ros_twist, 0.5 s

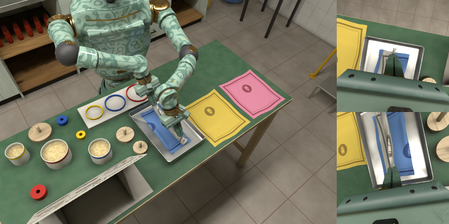R 481 69 934, 38 20 -90, 25 -96 -11, 2. L 682 118 935, 39 19 -90, 25 -96 -10, 2. Base. Camera 1222 -202 1905, -55 26 -80, 37 93 5

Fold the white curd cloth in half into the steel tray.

right_twist: {linear: {x: -0.018, y: 0.071, z: 0.052}, angular: {x: -0.13, y: -0.04, z: 0.00}}
right_gripper: {position: 0.000}
left_twist: {linear: {x: -0.017, y: 0.071, z: 0.052}, angular: {x: -0.13, y: -0.03, z: 0.00}}
left_gripper: {position: 0.001}
cmd_vel: {linear: {x: 0.000, y: 0.000}, angular: {z: 0.000}}
